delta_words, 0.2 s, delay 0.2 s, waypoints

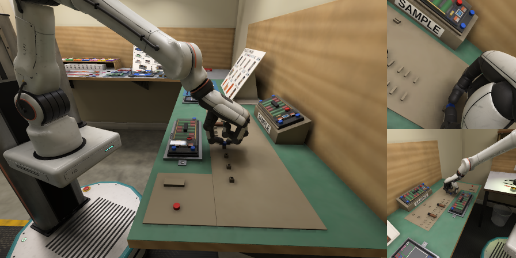R 105 308 478, 0 100 1, 100 0 -2, 0, tips 24 51 154, 26 79 157, 9 63 90, -14 60 80, -31 59 73. Base. Camera 1143, 0 46 89, 100 -1 0

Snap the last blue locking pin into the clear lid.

R down 2 tipnear 1 open 1t500503499i500497499m500500500r500502498l501500500 B500500500
